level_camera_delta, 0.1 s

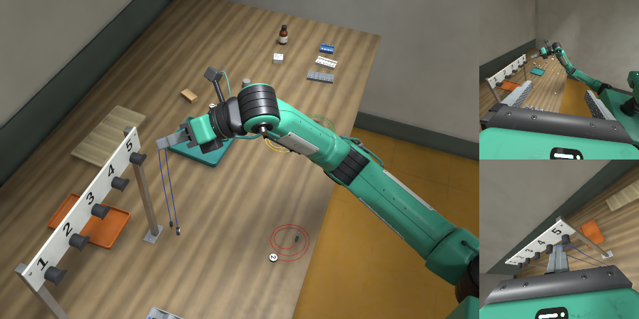R -141 654 584, -88 47 0, 30 57 77, 0. L -53 455 55, 22 31 93, 97 -1 -23, 110. Base. Camera 1079, 1 77 64, 100 -1 0

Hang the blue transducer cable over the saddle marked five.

R493503502500500501500 L500500500 B500500500
